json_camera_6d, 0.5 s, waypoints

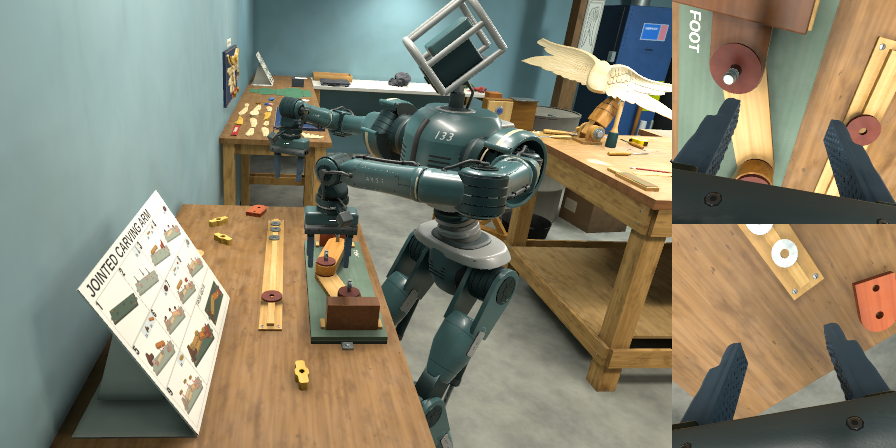R -149 -150 1586, -9 93 37, -94 -19 27, 60. L -17 82 1115, -6 93 37, -99 -2 -11, 66. Base. Camera 631, 6 -92 -38
{"right": {"position": [-0.149, -0.150, 1.586], "rotation": [-0.321, 0.324, -0.890, -0.943, -0.194, 0.269], "gripper": 0.060}, "left": {"position": [-0.017, 0.082, 1.115], "rotation": [0.092, 0.378, -0.921, -0.994, -0.024, -0.109], "gripper": 0.066}, "base": [0.000, 0.000, 0.000]}

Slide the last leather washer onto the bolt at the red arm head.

{"right": {"position": [-0.148, -0.150, 1.586], "rotation": [-0.321, 0.324, -0.890, -0.943, -0.194, 0.270], "gripper": 0.060}, "left": {"position": [-0.146, 0.134, 1.162], "rotation": [0.091, 0.378, -0.921, -0.994, -0.029, -0.110], "gripper": 0.066}, "base": [0.000, 0.000, 0.000]}
